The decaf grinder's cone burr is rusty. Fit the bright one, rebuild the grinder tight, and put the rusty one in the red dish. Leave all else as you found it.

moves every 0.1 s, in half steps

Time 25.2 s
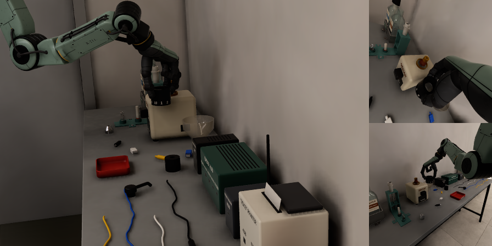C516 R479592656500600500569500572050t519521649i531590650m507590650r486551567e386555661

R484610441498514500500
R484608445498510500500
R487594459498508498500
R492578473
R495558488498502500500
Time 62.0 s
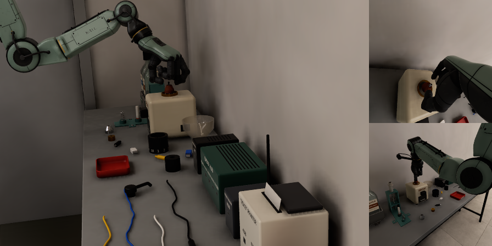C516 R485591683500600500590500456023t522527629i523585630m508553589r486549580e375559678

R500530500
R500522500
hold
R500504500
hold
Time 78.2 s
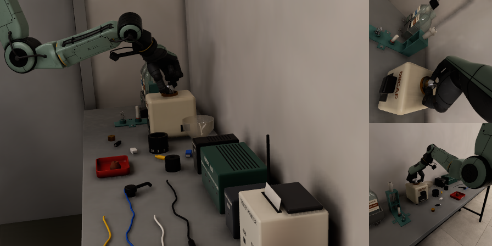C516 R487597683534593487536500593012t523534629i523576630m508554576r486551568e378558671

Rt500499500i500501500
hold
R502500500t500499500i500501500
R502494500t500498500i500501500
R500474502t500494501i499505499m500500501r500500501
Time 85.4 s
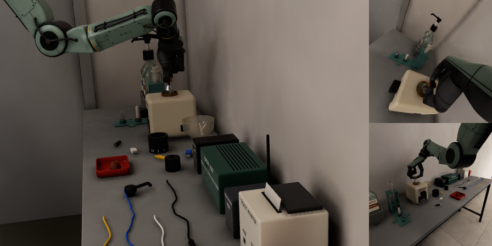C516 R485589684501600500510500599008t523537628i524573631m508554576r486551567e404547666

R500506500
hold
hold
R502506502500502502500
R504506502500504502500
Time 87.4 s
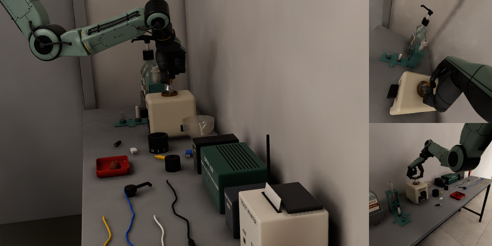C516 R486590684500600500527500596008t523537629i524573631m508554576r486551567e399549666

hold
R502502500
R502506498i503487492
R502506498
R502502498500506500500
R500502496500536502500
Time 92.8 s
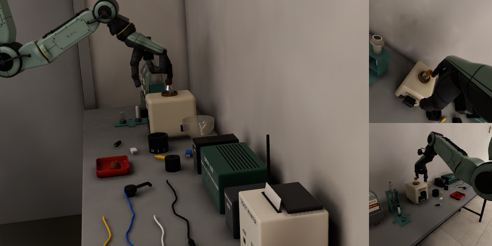C516 R472585678500600500599500515051t520509649i517606649m508552589r486548580e364561673

R478500526i503490501
R492502531
R506502529i501502500
R517500519i500505500
R523500512i499506500
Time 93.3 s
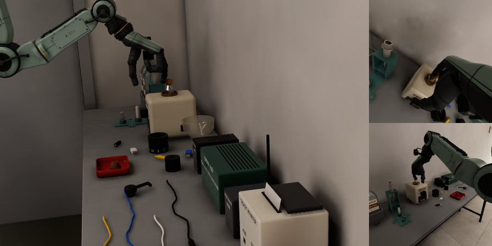C516 R471586685500600500599500516046t520509649i521597650m508552589r486548580e363561674

R526498504
R527500494i498508500
R523500484i498508500
R518500475i497509499
R508500469i497507499
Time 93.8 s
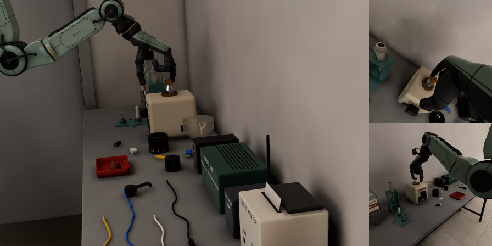C516 R476586685500600500599500517049t520509649i521603650m508552589r486548580e368560674

R496500470
R486498477i499498500
R479500486i500496500
R474500496i500494500
R474500502i501492501
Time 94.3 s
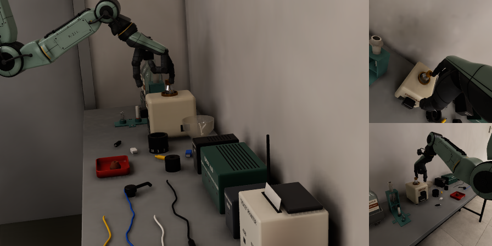C516 R473585678500600500599500516053t520509649i517611649m508552589r486548580e365561673

R475502512i503490501
R476502524i503489501
R487502535i503491501
R503502540i503495501
R518502527i502500501
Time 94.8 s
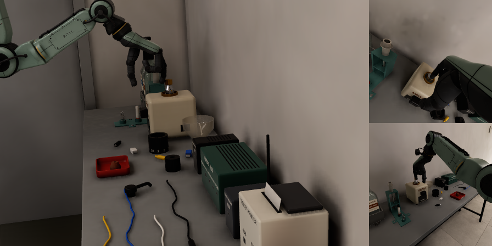C516 R469585683500600500599500515047t520509649i519598650m508552589r486548580e361561674

R523500512i500503500
R524500500i499504500
R523498494i498506499
R521498486i498507499
R518500475i497508499
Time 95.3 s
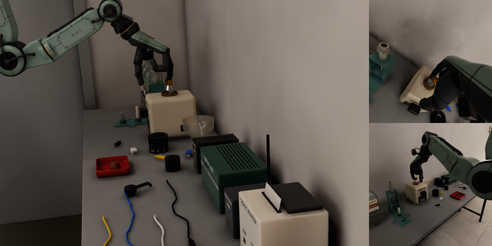C516 R475586686499600500599501517047t520509649i522598650m508552589r486548580e367561674

R510500467i496509499
R499500466
R486498475i498499500
R477498486i499496501
R474500496i500495501
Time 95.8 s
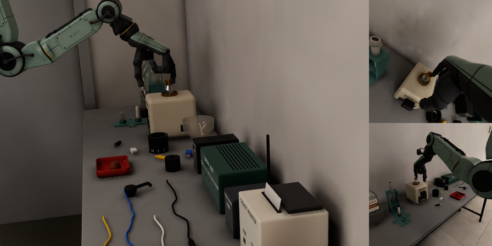C516 R475585679500600500599500516052t520509649i518610649m508552589r486548580e366561673

R474502502i501492501
R475502512i503490501
R478502525i503488501
R487502537i503490501
R501504542i503495500
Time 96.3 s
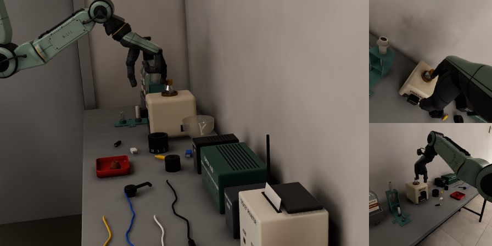C516 R469585682500600500599500515047t520509649i519599650m508552589r486548580e361561674

R516502527i502500500
R525500510i500503500
R526500498i499505500
R523500492
R521500486i498507500
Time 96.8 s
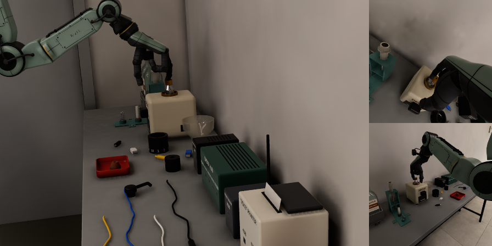C516 R474586686500600500599500517046t520509649i522597650m508552589r486548580e366561674

R518500475i497508499
R508500467i496508499
R498500468
R486498477i498498500
R477498486i499496500
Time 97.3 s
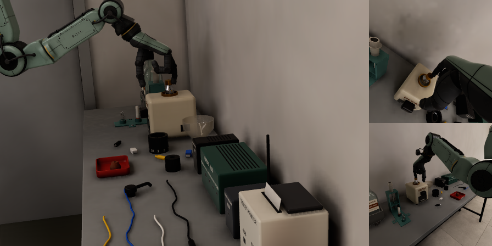C516 R476586679500600500599500516052t520509649i518608649m508552589r486548580e367561673

R474500496i500495501
R474502502i502493501
R475502512i503491501
R478502525i503489501
R487502537i503491501
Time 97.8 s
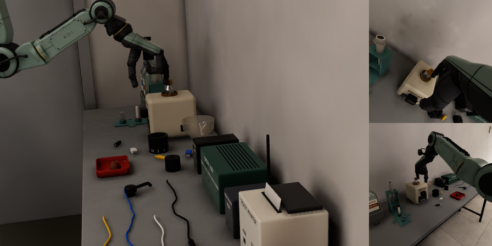C516 R471586679500600500599500514050t520509649i517605649m508552589r486548580e361561674

R501502542i503495501
R516502527i502500500
R525500510i500503500
R526500498i499505500
R525500494
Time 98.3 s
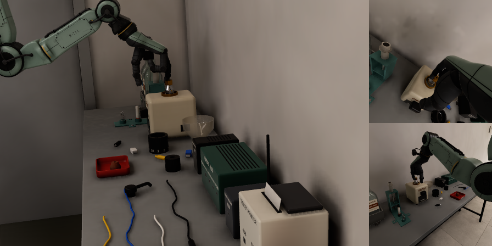C516 R474586686500600500599500516046t520509649i521597650m508552589r486548580e365561674

R529500486i498507499
R532500480i497508499
R521500482i497506499
R507500490i499502500
R498498500i500498500
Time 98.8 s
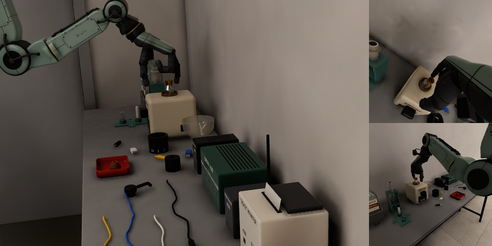C516 R479586683499600500599501516050t520509649i519605650m508552589r486548580e370560674

Ri501497500
R500500502
hold
hold
hold
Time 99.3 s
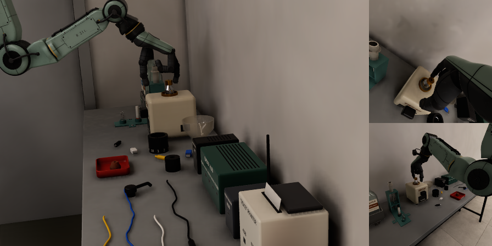C516 R479586683500600500599500516049t520509649i519603650m508552589r486548580e370560674

R492500497
R486500495
R487500487
R487500481
R483500481i500495501
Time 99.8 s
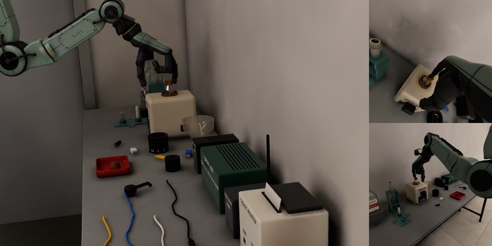C516 R477586681500600500599500516051t520509649i520607649m508552589r486548580e368560674

R479500486i500493501
R472500494i500491501
R470502502i501489501
R473502514i503487501
R478502526i504489501
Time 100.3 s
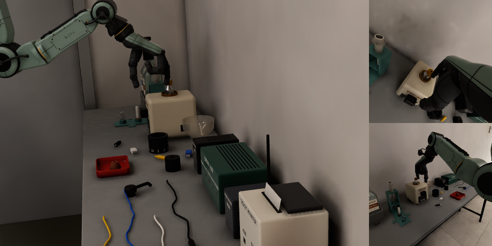C516 R471586679500600500599500515049t520509649i517602650m508552589r486548580e362561674

R490502533
R504502530i501500500
R517500521i499505500
R523498512i499506499
R526498502
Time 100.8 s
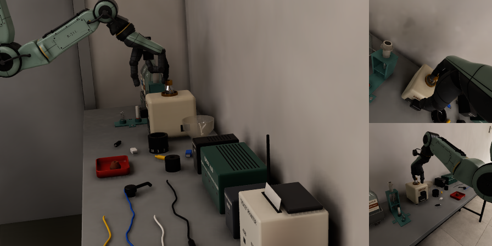C516 R472586686499600500599500516046t520509649i521596650m508552589r486548580e364561674

R529498494i499507499
R531500486i498509500
R532500480i497510500
R521500482i497507500
Ri499500500
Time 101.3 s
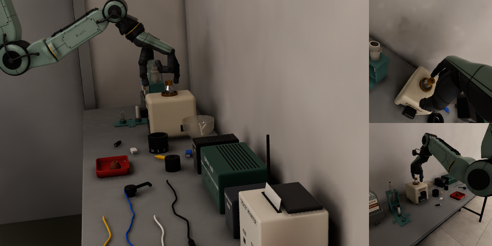C516 R479586683499600500599500516051t520509649i519606650m508552589r486548580e370560674

Ri501497500
Ri501496500
hold
hold
hold
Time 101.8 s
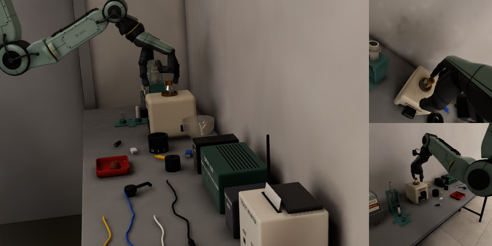C516 R479586683500600500599500516049t520509649i519603650m508552589r486548580e370560674

hold
R508506503500474500500t500501500i500498499
R518512501500446500500t500504496i500495493
R522514500500438500500t500505494i500494492
R522516500500436500500t500505492i500496491
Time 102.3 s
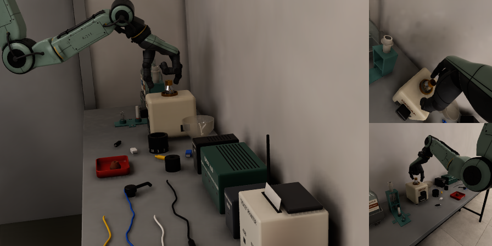C516 R482589683500600499589501546042t520513646i520597644m508552589r486548580e376559672

R522514502502436500500i501496492
R518512501502438500500t500503493i501496492
R510508501500438500500t502506490i502496492
R504502502500438500500t501505491i501496494
R502498500500438500500t501505492i501496496
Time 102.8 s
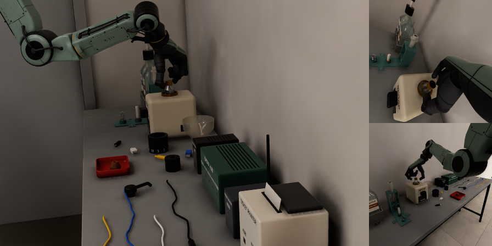C516 R486591684500600500547500589031t521521633i522590632m508552589r486548580e393552667

R502498500500438500500t501504496i501495499
R500500502500438500500t501504498
R500500504500436500500i501495500
R500498502500436502500t500502500i500495500
R500498502500442502500t500503500i500495500
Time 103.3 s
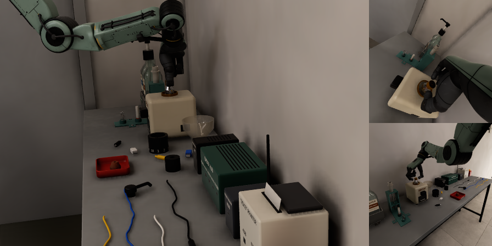C516 R486591684500600500488500599023t522526629i523583630m508552589r486548580e410543666

R500498502500464500500t500505500i500495500
Ri501495500
Rt500504500i501495500
Rt500503500i501495500
Rt500503500i500495500
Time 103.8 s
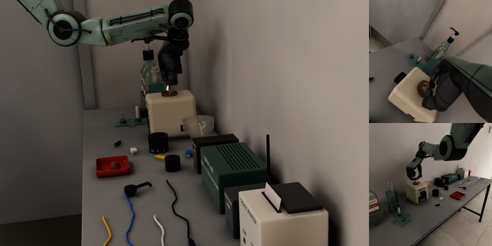C516 R486591684500600500472500596013t522532629i524576631m508552589r486548580e414539666

Rt500503500i500495500
Rt500504500i500495500
Rt500504500i500501500
Rt500501500i500499500
Rt501507496i502491495m500500499r500500498
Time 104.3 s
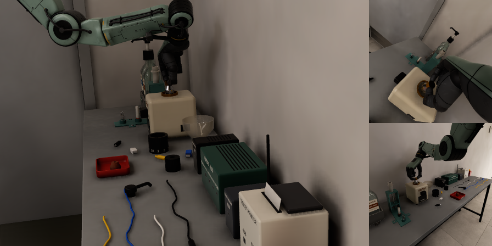C516 R486591684500600500472500596008t522536629i524573631m508552589r486548580e414539666

Rt502515492i504483491m500500496r500500496
R500502500500506500500t503522489i505478486
R498500498500538500500t502521490m500500496r500500496
R498500496500570500500t502522489i502478486m500500496r500500497
R498500496500586500500m500500496r500500497
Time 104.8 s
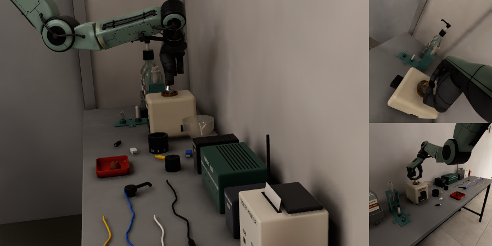C516 R486591684500600500499500600006t523537628i524572631m508552584r487548574e407545666

R498502496500588500500i505477486m500500496r500501497
R498502496500588500500m500500496r500501497
R496502498500584500500
R496502498500578500500m500500497r500501497
R496502498500576500500
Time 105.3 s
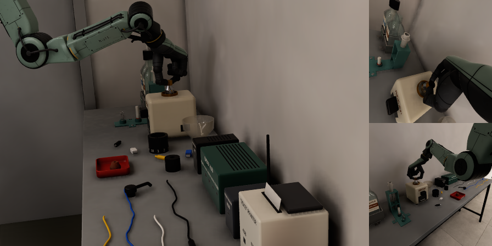C516 R486591683500600501571500570006t523537628i524572631m508552578r486550570e386556669

R496502498498572500500m500501498r500501497
R496502500498568500500
R496502500498566500500
R496502500500566500500
R494502502500566500500
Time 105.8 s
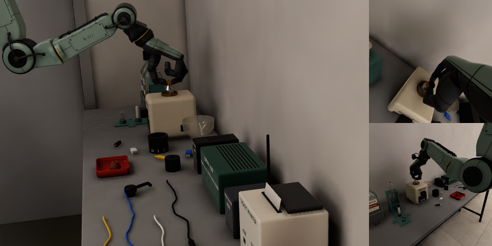C516 R486591683501600500599499513006t523537628i524572631m508553576r486551567e374559674

R494502502500566502500
R496502502500566502500
R496502502498566502500
R496502502498566502500
R496502504500568502500
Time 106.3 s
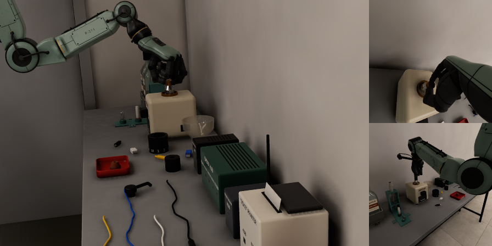C516 R485591683500600500588499452006t523537628i524572631m508553576r486551567e375559679

R496502504500572502500
R496502504500576502500
R496502506500580502500
R498502506500584502500
R498502506500586502500
